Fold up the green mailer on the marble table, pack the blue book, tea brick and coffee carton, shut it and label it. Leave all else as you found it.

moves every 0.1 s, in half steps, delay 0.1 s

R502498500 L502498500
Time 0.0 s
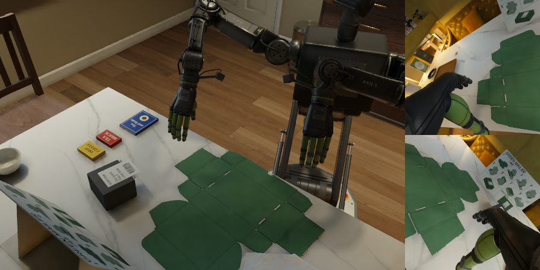C540 R488710508500600499470500405096t515488623i521606624m504606625r487607622l472604602e504647606 L575686454500600500529500596096t515512623i521394624m504394625r487393622l472396602e657654467

R502492500 L502492500
R502478500e500482500 L502480502e498482500
R502462502e500464500 L502464502e498464500
R502450502e500454502 L502450502e498454502
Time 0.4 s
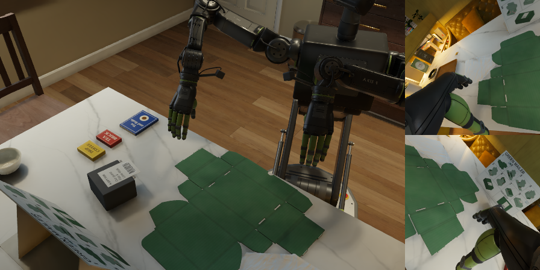C540 R488707508500600499470500405096t515488623i521606624m504606625r487607622l472604602e504646606 L575683454500600500529500596096t515512623i521394624m504394625r487393622l472396602e657653467

R504448500e502456500 L504448500e498454502
R502452500e500462500 L502452500e498458502
R502458500e500462500 L502458502e498460500
R502466500e498462500 L502466502e498464500
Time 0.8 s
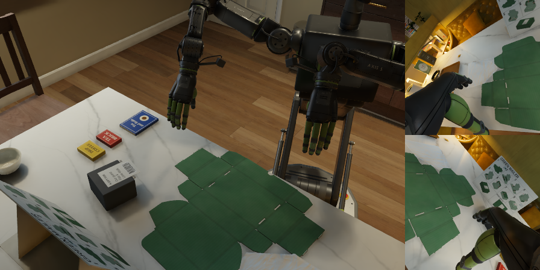C540 R488696508500600500470500405096t515488623i521606624m504606625r487607622l472604602e504636606 L575672454500600500529500596096t515512623i521394624m504394625r487393622l472396602e657643467

R502482502e498474498 Le500478498
L504496500
R504498500
hold
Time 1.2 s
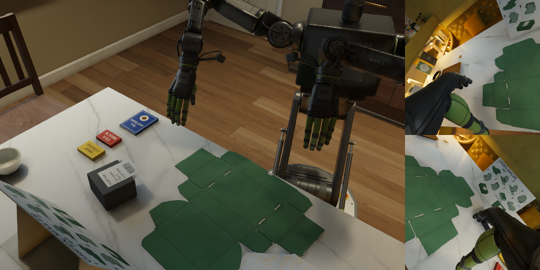C540 R487694508500600500470500405096t515488623i521606624m504606625r487607622l472604602e504630606 L575670454500600500529500596096t515512623i521394624m504394625r487393622l472396602e657637467

hold
hold
B498499493
B493496479
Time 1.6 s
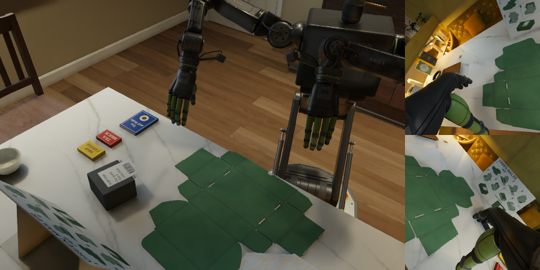C540 R488693508500600500470500405096t515488623i521606624m504606625r487607622l472604602e504631606 L575669454500600500529500596096t515512623i521394624m504394625r487393622l472396602e657638467

B487492463
B481489449
B477488439
B476487434
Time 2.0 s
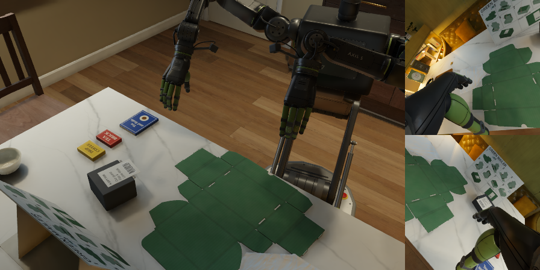C540 R480693534500600500458500409096t515488623i521606624m504606625r487607622l472604602e508630625 L559669468500600500541500591096t515512623i521394624m504394625r487393622l472396602e645637470

B477487434
B479488440
B482490450
B487493463
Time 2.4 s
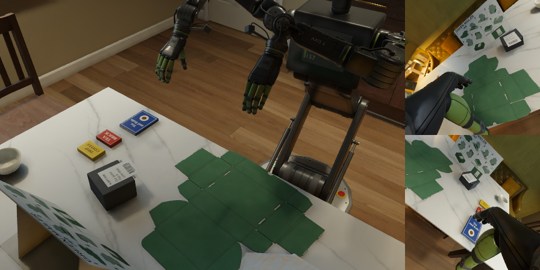C540 R474693574500600499442499419096t515488623i521606624m504606625r487607622l472604602e519631658 L540669495500600500557500582096t515512623i521394624m504394625r487393622l472396602e624638480

B492496479
hold
hold
hold
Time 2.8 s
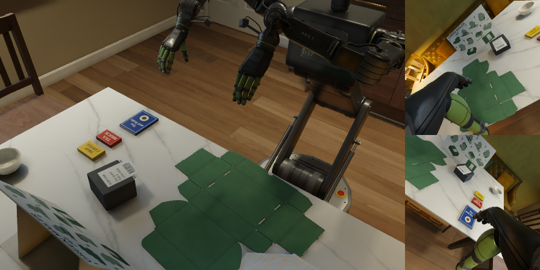C540 R475693586500600499437499422096t515488623i521606624m504606625r487607622l472604602e525631671 L536669503500600500562500579096t515512623i521394624m504394625r487393622l472396602e617638485

hold
hold
hold
hold
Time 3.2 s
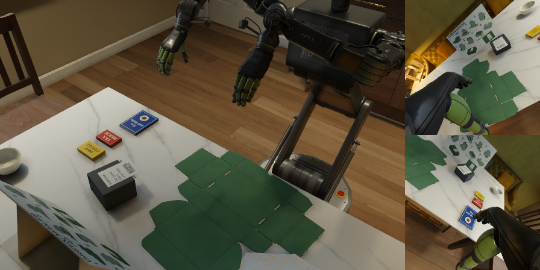C540 R474693585500600499437500422096t515488623i521606624m504606625r487607622l472604602e525631670 L535669502500600500562500579096t515512623i521394624m504394625r487393622l472396602e617638485

hold
hold
hold
R511508460 L517520467498502498500
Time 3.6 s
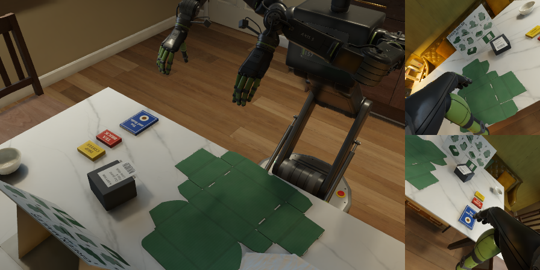C540 R474693585500600499437500422096t515488623i521606624m504606625r487607622l472604602e525631670 L536669502500600500562500579096t515512623i521394624m504394625r487393622l472396602e617638485

R522520423500502500500 L530540435496502496500
R525522415502502500500 L532544427498502494500
R518518425 L528538437498504496500
R516518432500504500500e450670440 L528538441496502496500
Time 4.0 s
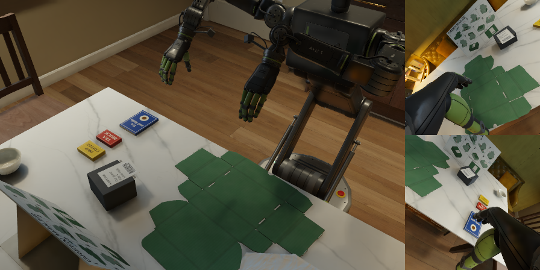C540 R478697570500600501437501422096t515488623i521606624m504606625r487607622l472604602e515643664 L541677490503600498563499578096t515512623i521394624m504394625r487393622l472396602e623642480

R518518425 L532542435496502494500
R523518411500502502500 L536544427496504494500e543522477
R527522405500502502500 L538550421496504494500e549522477
R529522403500502500500 L536550419496504496500e545524481
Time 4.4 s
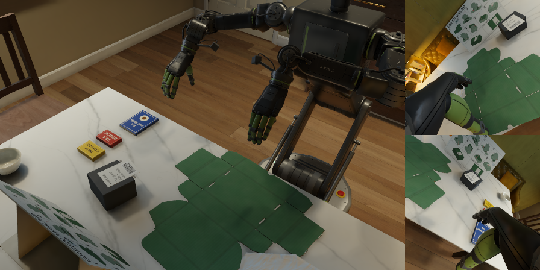C540 R482703553501600500435501424096t515488623i521606624m504606625r487607622l472604602e506677646 L548687474508600495565499576096t515512623i521394624m504394625r487393622l472396602e633648474

R527524407502504500500 L536550421496502494500
R525524409 L536546423494502494500
R525524409500502500500 L534548423494504494500
R525524409500502500500 L536550423496504496500
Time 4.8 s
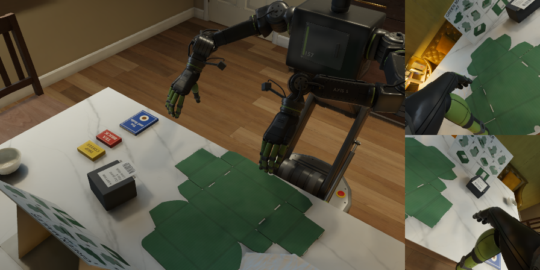C540 R487709532502600502433502426096t515488623i521606624m504606625r487607622l472604602e504689623 L556699456512599492567498575096t515512623i521394624m504394625r487393622l472396602e642653471

R525524409 L536548423496504496500
R527522409500504500500 L536550423496504494500e522516495
R525522411e523510413 L534550423494502494500
R523526413e526502421 L534548423496502494500
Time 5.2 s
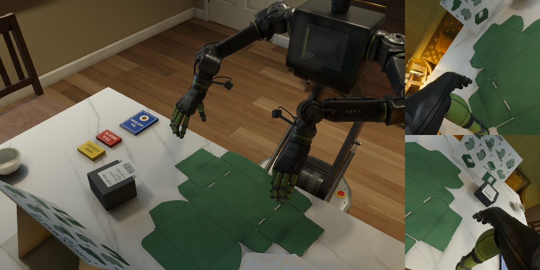C540 R492715512503600503431504427096t515488623i521606624m504606625r487607622l472604602e507694602 L563711439517598489569497573096t515512623i521394624m504394625r487393622l472396602e648658469

R514526418498502502500 L526546431496504496500
R508540432 L516558442
R493548452498502500500 L497556456
R485548474 L485550474498500500500
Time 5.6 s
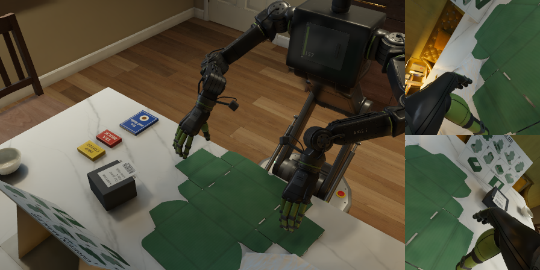C540 R495722495502600503431504428096t515488623i521606624m504606625r487607622l472604602e513694586 L568722424519597487570496571096t515512623i521394624m504394625r487393622l472396602e649662469

R488528492 L488528490
R496506500
hold
hold
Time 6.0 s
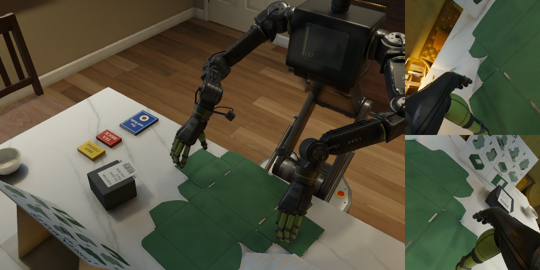C540 R493728492503600502430504429096t515488623i521606624m504606625r487607622l472604602e515696584 L566728421520597486570496571096t515512623i521394624m504394625r487393622l472396602e645667470

R500498502
hold
R498498504 L500496504
R500496504
hold
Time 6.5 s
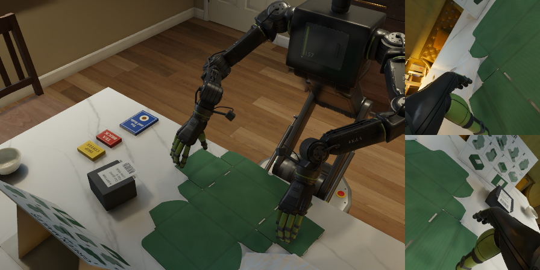C540 R493728492503600502430503429096t515488623i521606624m504606625r487607622l472604602e515696584 L566728421519597486570496571096t515512623i521394624m504394625r487393622l472396602e645667470

hold
R500514504 L502512498
R500530504 L502528496
R500538506 L500534498
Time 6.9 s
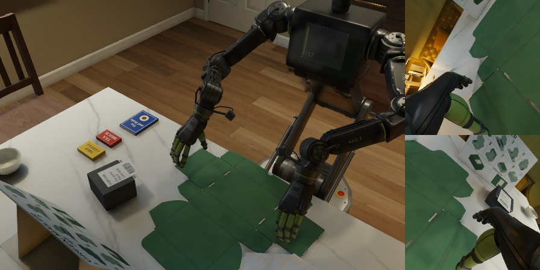C540 R493729493502600502430503429096t515488623i521606624m504606625r487607622l472604602e515696584 L566729421519597486570497571096t515512623i521394624m504394625r487393622l472396602e645667471

R500532504 L500528500
R500518504 L502514500
R502504502
hold
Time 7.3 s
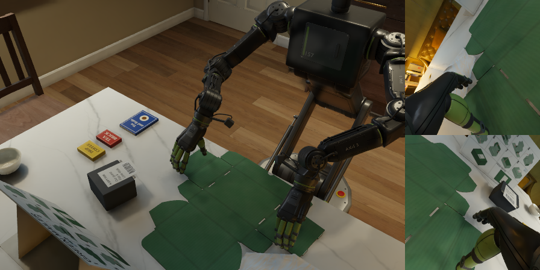C540 R492736493503600502430503429096t515488623i521606624m504606625r487607622l472604602e516699586 L566735420519597486570496571096t515512623i521394624m504394625r487393622l472396602e644670471

R502498502 L502498502
hold
hold
hold
R502496502
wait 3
R502498500
R502500500
L502500500
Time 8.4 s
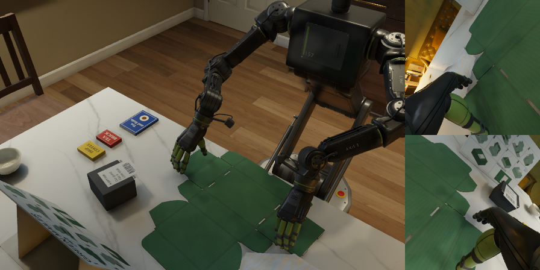C540 R492736493503600502430503429096t515488623i521606624m504606625r487607622l472604602e516699586 L566735420519597486570497571096t515512623i521394624m504394625r487393622l472396602e644670471

R502500502
R502500502 L502500502
R500500502 L500500502
R500500502 L502502502
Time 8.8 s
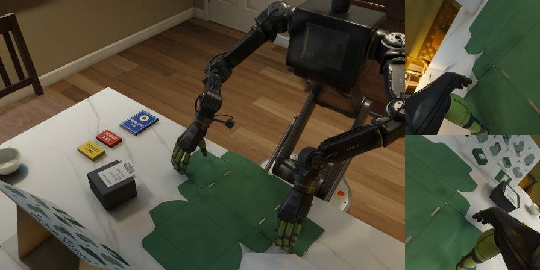C540 R493737493503600502430503429096t515488623i521606624m504606625r487607622l472604602e517699586 L566736420519597486570496571096t515512623i521394624m504394625r487393622l472396602e644671471

R502502502
L502500502
R502500502 L502500500
R502500504 L500500504
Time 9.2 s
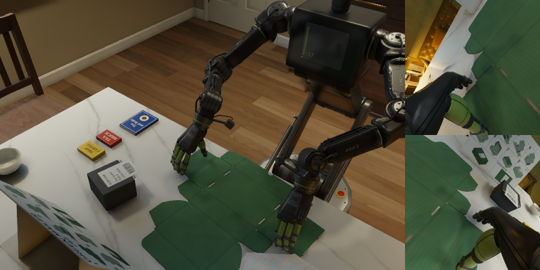C540 R493737493503600502430503429096t515488623i521606624m504606625r487607622l472604602e517700586 L566736420519597486570497571096t515512623i521394624m504394625r487393622l472396602e644671471

R506500506 L498500510
R510500510502500500500 L498500516498502498500
R510500514 L497502518
R507500518 L495500520500500500500
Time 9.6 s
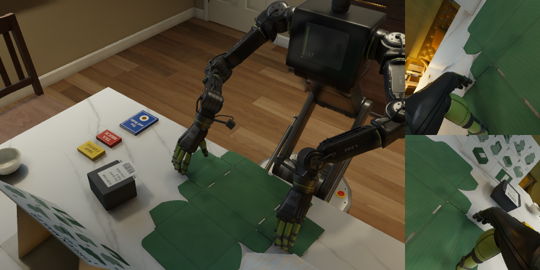C540 R494738494502600503430504429096t515488623i521606624m504606625r487607622l472604602e517700587 L566737421520597485570496571096t515512623i521394624m504394625r487393622l472396602e644671472

R501502522 L495500524
R499500528 L499500530
R501500534 L505500538500498500500
R509502540500498500500 L517500547500496500500
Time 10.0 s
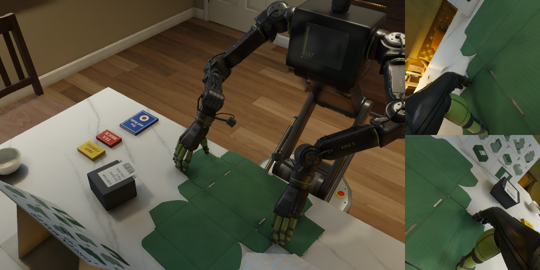C540 R494738499502600503430504429096t515488623i521606624m504606625r487607622l472604602e516702591 L565738426520597485570496571096t515512623i521394624m504394625r487393622l472396602e644672471

R521500547500494500500 L532500559500496500500
R528500551500492500500 L542500565500494500500
R528502553500494500500 L544500567500494500500
R527502549500494498500 L542500563500494500500
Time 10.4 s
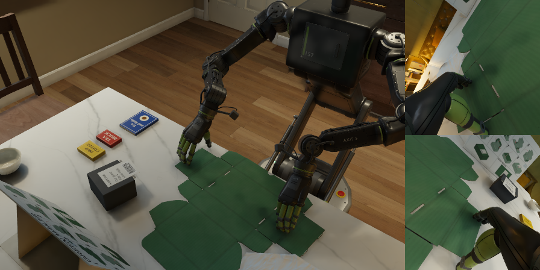C540 R498739509502600503433503426096t515488623i521606624m504607625r487607622l472604602e514704601 L571738439520597485568497573096t515512623i521394624m504394625r487393622l472396602e652672470

R525504545502494498500 L536502557502494500500
R519502537502496500500 L529502545502496498500
R513502524m500496501 L521502531502498498500
R508502514502498498500 L513502518500498498500i500502501
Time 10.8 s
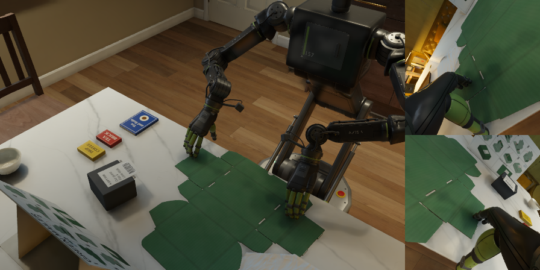C540 R502739518501600503436503424096t515488623i521606624m504609625r487607622l472604602e514705611 L578738451521597486565497576096t515512623i521393624m504393625r487393622l472396602e659674470

R506500510m500495501 L510502512
R504502508 L506502510
Rm500495501 L504500504502500500500
R502502502m500494501 L502500502i501503501m500502500
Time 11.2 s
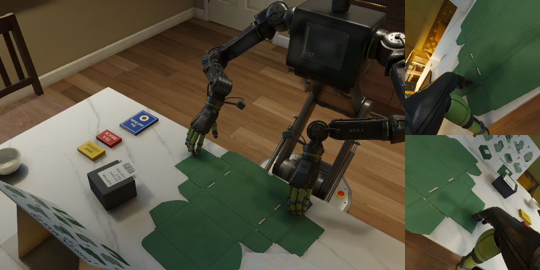C540 R503739520501600503436503423096t515488623i521606624m504609625r487607622l472604602e513705613 L580739454521597486564497577096t515512623i521393624m504393625r487393622l472396602e661674470

hold
Li501503501
R496490492m500494502 L494490490
R487470474500502498500 L483468467502502498500i501504502m501501501
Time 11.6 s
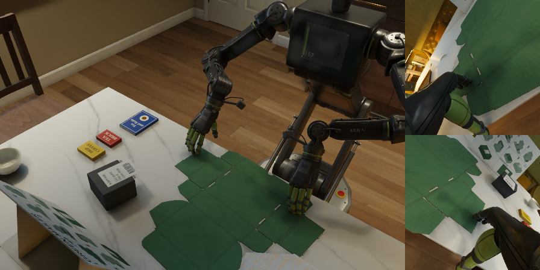C540 R503739520501600503436503423096t515488623i521606624m504606625r487607622l472604602e513705614 L580739454521597486564497577096t515512623i521393624m504394625r487393622l472396602e661674470

R477462451500504500500m500499501 L474462441i500502501m500500501
R474474435500506500500m500503499 L468476423500504500500i500499500m500499500
R476488425500508500500m500504499 L469490415500508500500i499498499
R476494423500508500500 L469492413500508500500e464492503
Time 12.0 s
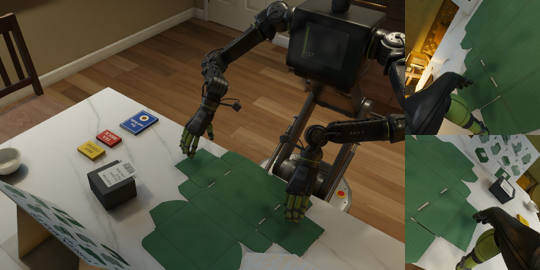C540 R499734509503600503434504425096t515488623i521606624m504604626r487607622l472604602e513703603 L574733440521597487566496575096t515512623i522397625m504394626r487393622l472396602e657672470

R478498433500506500500 L472496419500506500500e458492505
R482504449498504500500 L476502433500504500500i500497499e454498507
R485514468498504502500 L479512451500504502500
R489522482 L485522472
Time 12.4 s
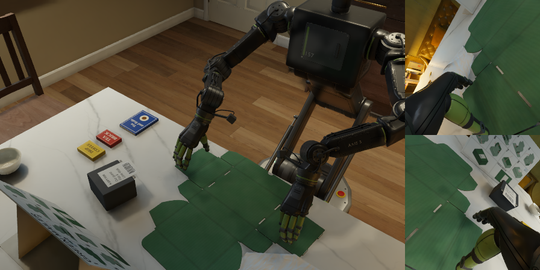C540 R494735495504600503431505428096t515488623i521606624m504606626r487607622l472604602e516700588 L568734423521597487569494572096t515512623i521398625m504393625r487393622l472396602e648670470

R492518492 L490522488
hold
L500500502498500500500
R502498502
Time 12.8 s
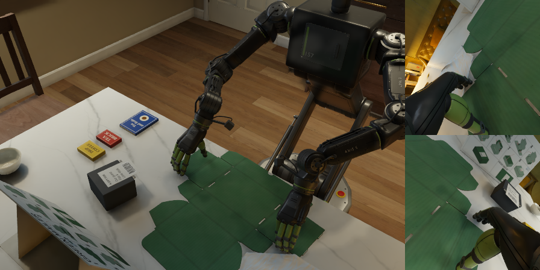C540 R493738493503600503430504429096t515488623i521606624m504606626r487607622l472604602e517700585 L566737420520597487570495572096t515512623i521396625m504393625r487393622l472396602e643673472

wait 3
L502498502
R502500502
L502500500
R500500502 L502500500
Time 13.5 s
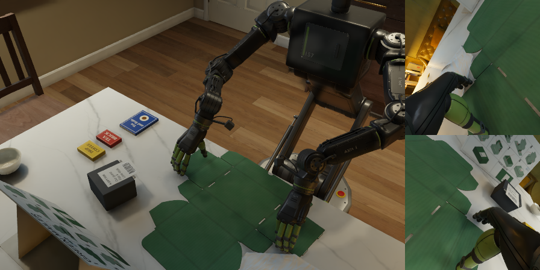C540 R493738493503600503430504429096t515488623i521606624m504606626r487607622l472604602e517701585 L567738420521597486570495572096t515512623i521396625m504393625r487393622l472396602e643673472

R500500502 L502500502
R502502502 L502500502
L502502502
R502500500 Li500498499
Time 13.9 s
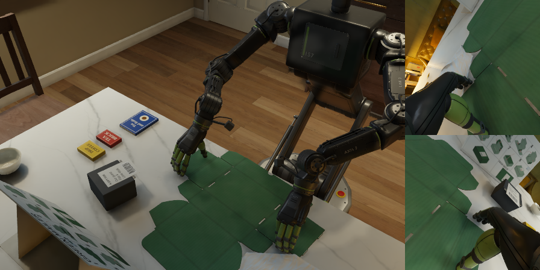C540 R493739493503600503430504429096t515488623i521606624m504606626r487607622l472604602e517701585 L567738420520597486570495572096t515512623i521396625m504393625r487393622l472396602e643673472

hold
Li501498499
R500498502 Li501497499
Li501496499
hold
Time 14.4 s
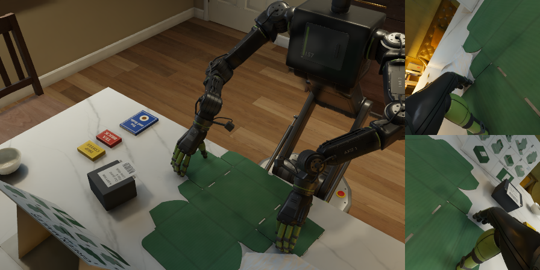C540 R493739493503600503430504429096t515488623i521606624m504606626r487607622l472604602e518701585 L567738420520597486570496572096t515512623i521396625m504393625r487393622l472396602e643673472

Li501497499
R502500502 L502500500
R502502502
hold
